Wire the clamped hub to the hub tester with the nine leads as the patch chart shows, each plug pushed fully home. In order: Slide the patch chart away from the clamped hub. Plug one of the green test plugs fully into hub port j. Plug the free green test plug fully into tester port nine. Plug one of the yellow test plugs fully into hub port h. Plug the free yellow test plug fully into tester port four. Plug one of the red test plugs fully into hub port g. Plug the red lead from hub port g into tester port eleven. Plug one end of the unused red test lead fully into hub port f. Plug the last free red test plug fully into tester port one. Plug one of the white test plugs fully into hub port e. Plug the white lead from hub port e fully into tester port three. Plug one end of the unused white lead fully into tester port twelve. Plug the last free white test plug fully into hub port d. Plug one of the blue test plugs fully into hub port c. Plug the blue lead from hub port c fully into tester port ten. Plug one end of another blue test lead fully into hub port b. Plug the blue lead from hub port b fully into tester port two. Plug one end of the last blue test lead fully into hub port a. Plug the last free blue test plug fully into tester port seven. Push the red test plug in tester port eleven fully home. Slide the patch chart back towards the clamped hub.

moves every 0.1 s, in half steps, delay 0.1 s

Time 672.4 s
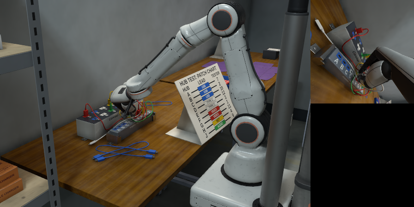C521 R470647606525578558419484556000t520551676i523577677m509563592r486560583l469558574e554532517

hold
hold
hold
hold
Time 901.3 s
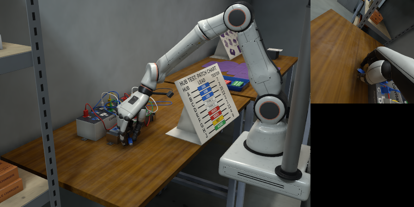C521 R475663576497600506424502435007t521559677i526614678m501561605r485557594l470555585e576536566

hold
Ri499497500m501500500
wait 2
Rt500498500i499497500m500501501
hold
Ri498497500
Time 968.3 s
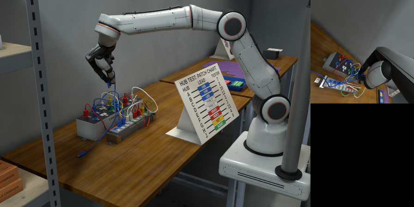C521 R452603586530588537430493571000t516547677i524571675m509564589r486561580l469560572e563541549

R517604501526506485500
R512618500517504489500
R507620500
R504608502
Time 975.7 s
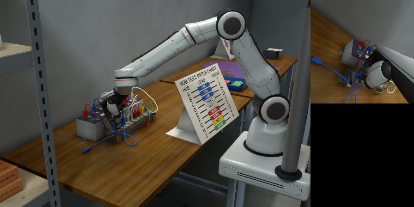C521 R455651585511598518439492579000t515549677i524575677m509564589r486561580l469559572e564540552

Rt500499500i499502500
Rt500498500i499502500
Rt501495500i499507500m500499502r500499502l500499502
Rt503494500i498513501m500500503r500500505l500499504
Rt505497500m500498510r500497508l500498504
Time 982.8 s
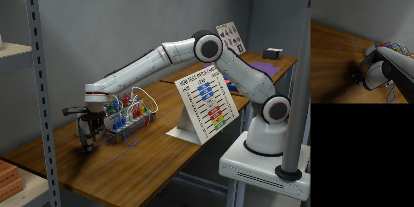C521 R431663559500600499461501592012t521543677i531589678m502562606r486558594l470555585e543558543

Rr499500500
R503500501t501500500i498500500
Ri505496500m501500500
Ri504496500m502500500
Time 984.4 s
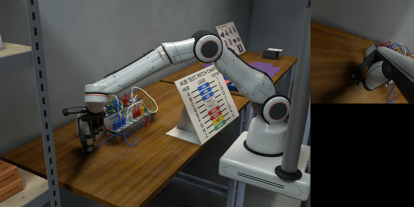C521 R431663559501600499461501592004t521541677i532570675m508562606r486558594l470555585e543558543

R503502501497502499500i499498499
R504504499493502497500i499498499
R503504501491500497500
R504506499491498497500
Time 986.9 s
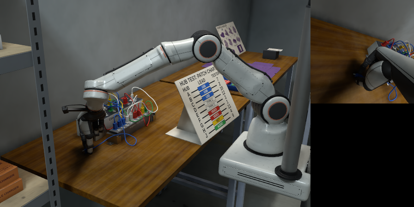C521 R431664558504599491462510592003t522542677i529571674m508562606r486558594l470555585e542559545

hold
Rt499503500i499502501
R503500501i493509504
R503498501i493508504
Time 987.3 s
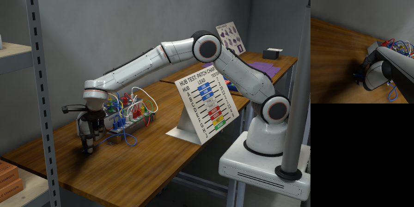C521 R431664558504599490462510592003t522542677i529572675m508562606r486558594l470555585e542559545

R506496501i495508503
R506488501t500508498i498503500m501500499r500500499l500500499
R504480502t501515497i501495498m501499495r500500496l501501497
R503482501t501518495i502488496l501501496
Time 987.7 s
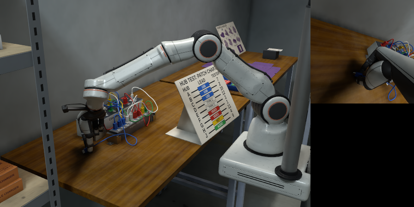C521 R432663558504599491462510592001t521548676i523578677m509562605r486557593l470555584e543558545

R503492501m500500495r500500496l501501496
R503498501i502488496m500500495r500500496l501501496
Rr500500496
R504494502t502514496i502487495m500500496r500501496l500501497
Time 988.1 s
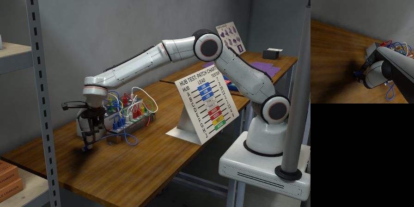C521 R432661558504599491462510592000t521551676i523577677m509562598r486558587l470557579e543558545

R502478506500498500500t502515496i502486495m500500496r500501496l500501497
R500458514503490501500m500500496r499501496l500501497
R497436535512474500500t502516495m500500496r499501496l500501497
R495420561521456498500m500501496l500501497
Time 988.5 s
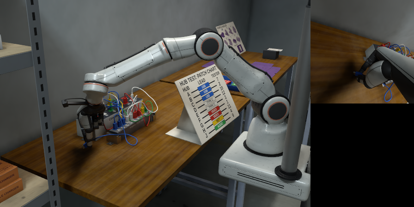C521 R431655560504600493456508590000t521551676i523577677m509562594r486558583l470558575e546554547

R494416578524446501500
R494426578524446504500m500501497r500502498l500501499
R498458556518462505500
R501490531511478505500
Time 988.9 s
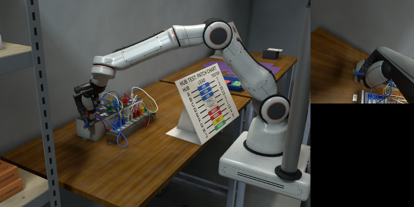C521 R430639577503599512426494567000t521551676i523577677m509563590r486560580l469559572e555546552

R500504512
hold
hold
hold
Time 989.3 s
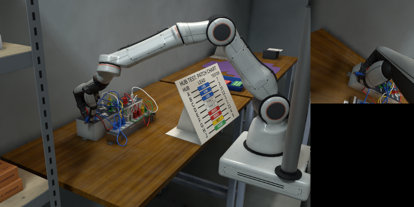C521 R429640579501599515423491563000t521551676i523577677m509563589r486560579l469560572e556546552

hold
R502508499501498497500
R502516499
R500522500497500499500
R500520500496500501500
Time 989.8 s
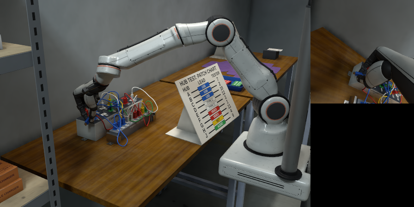C521 R429642579502599515422492562000t521551676i523577677m509563589r486560579l469560572e554547552

R503516501496500501500
R504514502495500503500
R505514504493500504500
R505512504493500504500
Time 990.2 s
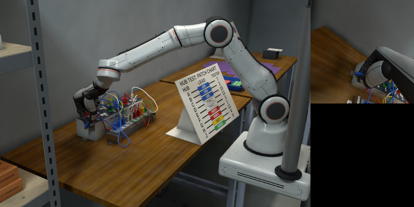C521 R429647579501599511422494562000t521551676i523577677m509563589r486560579l469560572e554547553

R506514506492500505500
R506518506492500505500
R505512504492500505500
R504512502492500505500
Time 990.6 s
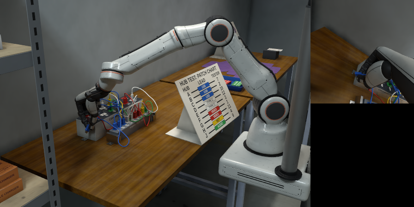C521 R429649579497600506422494562000t521552676i523577677m509563589r486560579l469560572e555546555

R501510497
R497502492t502515495i503485494m500501500
R496496486
R494490487
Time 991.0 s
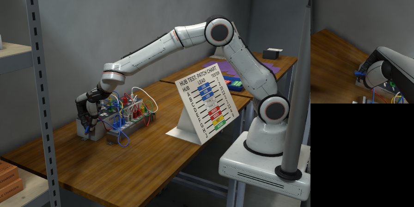C521 R428651578496600503422495563000t521552676i524577677m510564589r486560579l469560572e555547555

R496470491
R498448494
R501418497
R499398498501500497500
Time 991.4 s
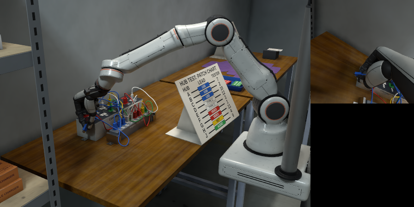C521 R427643576495600503422495563000t522551676i524577677m510564589r486560579l469560572e557545554

R501382502
R504376509503498493500
R509396532516498485500
R514440551530498476500
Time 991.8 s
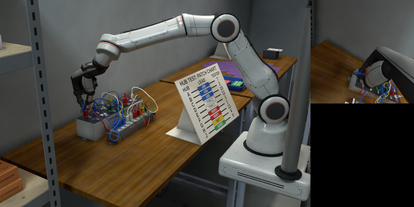C521 R427618578499600506422495562000t522551676i524577677m510564589r486560579l469560572e559543554

R512504552545498470500
R510552541557500467500
R504584521554500469500
R502590506545500478500
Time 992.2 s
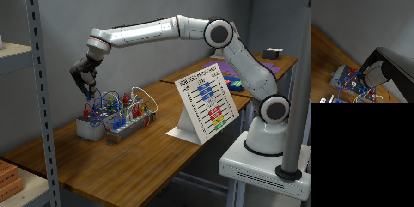C521 R430621589520590538420492560000t522551676i524577677m510564589r486560579l469560572e548552550

R504574502527500487500
R504550502
R504524502
hold
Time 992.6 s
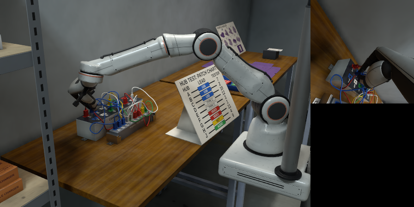C521 R431634590527581552420489559000t522551676i524577677m510564589r486560579l469560572e543558548

hold
hold
R503504501502498496500
R506508501501498494500
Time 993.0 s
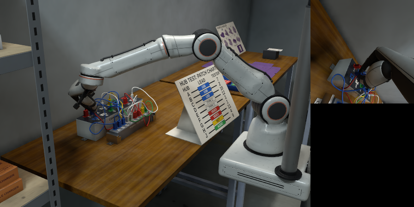C521 R431635590528580553419490558000t522551676i524577677m510564589r486560579l469560572e543558547

R512508507492500503500
R516504513483500511500
R515500516487500509500
R513500516494500502500
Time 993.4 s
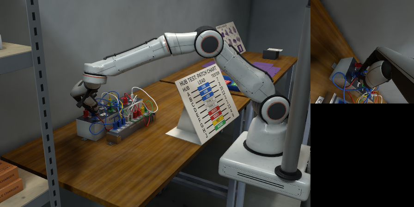C521 R433637592525585547419492559000t522551676i524577677m510564589r486560579l469560572e546554550

R505504508
R503506505
R505504504
R507502507
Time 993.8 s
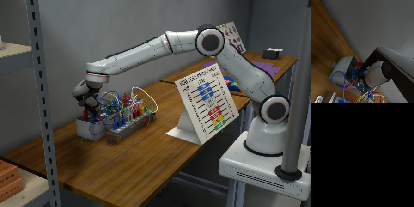C521 R433639593525585546419492558000t522551676i524577677m510564589r486560579l469560572e546554550

R507500507502500499500
R505500504505500497500
R501502497514500493500
R496506491523500487500
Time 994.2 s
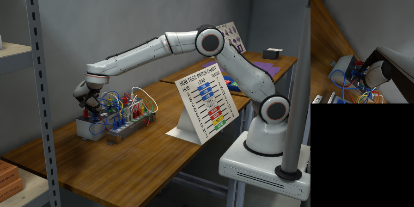C521 R434639594527582550419492558000t522551676i524577677m510564589r486560579l469560572e545556550

R496508486522500486500
R497508488518500488500
R500506493
R501504497
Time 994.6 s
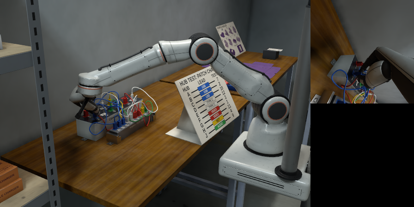C521 R433639592533573560418491557000t521552676i524577677m510564589r486560579l469560572e540562546

Rt504514496
hold
hold
R506502501492500505500
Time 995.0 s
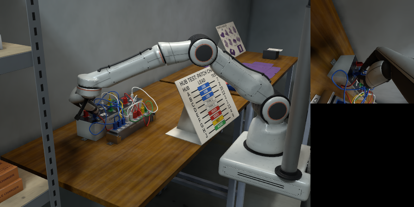C521 R433639592534573560418491557000t521551676i524577677m510564589r486560579l469560572e540562546

R508502504482500512500
R510500508472500516500
R507500507467500519500
R507500507465500520500
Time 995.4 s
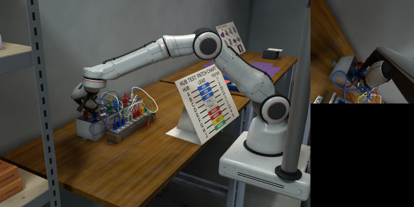C521 R433640593525585546419492558000t521551676i524577677m510564589r486560579l469560572e546555550

R508498509465500520500t502517495i502486495
R510496508470500520500
R508498504475500516500
R504498502485500510500
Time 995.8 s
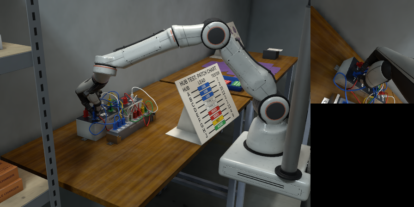C521 R433640593513595527420494560000t520553676i524578678m510564589r486560579l469560572e553548555

hold
hold
hold
R506502498500504500500t504520493i503480492
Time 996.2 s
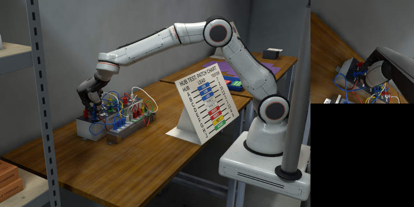C521 R433640593512596525420494560000t520553676i524578678m510564589r486560579l469560572e554547555

R506506498t505532487i505469486m500499501r500500501l501499501
R505508497501504502500t506537484i507464482r500501500
R505510497
R507512496m500501499l500500499
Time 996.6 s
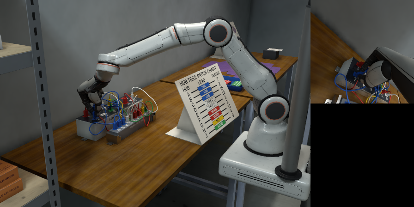C521 R434640593511596525422493562000t519554676i523578678m510563590r486561580l469559573e554547555

R508514497500500500500
R506516498t507536484i507463482
R506520498500500500500
R508522497
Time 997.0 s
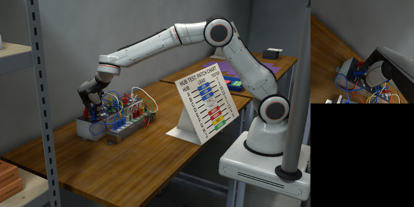C521 R434641593510596525422492562000t519554675i523578678m510564589r486561580l469559572e554547555

R508518497
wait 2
R506512498t506530488i506468485
R506506498t506526490i505472488
R506500498t505523492i504475490
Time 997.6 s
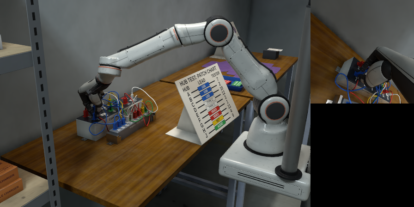C521 R434641593510596525422491562000t519554675i523578678m510564589r486561580l469559572e554547555

R506496498t505521493i504477491
R506496498t505520493i504478491
Rt505519494i504478492
Rt504518494i503479492
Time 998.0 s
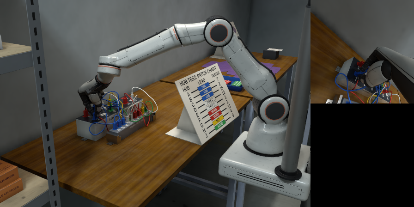C521 R434641593510596525422492562000t519554676i523579678m510564589r486561580l469559572e555547555

hold
Rt504517494i503480493
R504496499t503511496i502487495m499500503r499499502l501499502
Rt503498499i500500498m499498509r500497509l501497508
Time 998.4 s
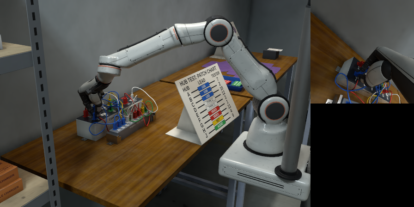C521 R434641593510596525422492562000t519554676i523579678m509564589r486561580l469559572e555547555

Rt502490501i499509500m500496512r500497507l501498507
Rt502489501i498510500m500498511r500498510l501498509
Rt501489501i498510500m500500507r500499507
R503496501t501492501i499504500m500500503r500498504
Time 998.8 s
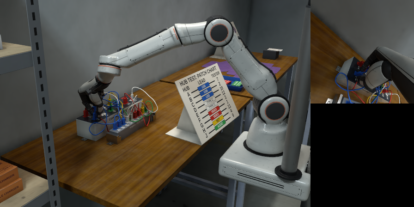C521 R434641592510596525422492562010t521544676i522589678m509562603r486557592l470555583e555547555

R503494501i500501500m500500502r500500502l501500502
R502492499r500500501
R499486498t501500500
R498480497t500503499
